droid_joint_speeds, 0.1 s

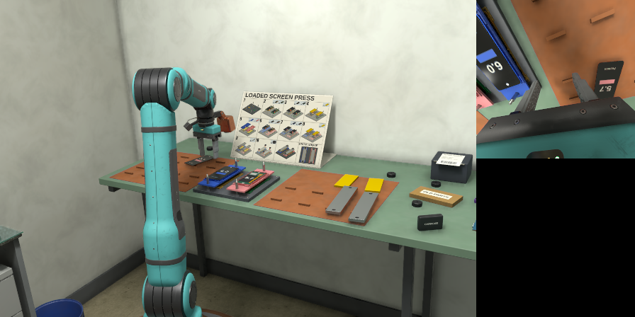R joints -4 6 104 0 71 31, 699 44 78, 0 0 -100, 45 90 -1, 64. Base. Camera -1101 -532 683, 92 23 -32, 22 -97 -7

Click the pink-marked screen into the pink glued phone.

[-0.18, 0.34, -0.42, -0.03, 0.12, 0.40, 0.34, 0.000, 0.000, 0.00]
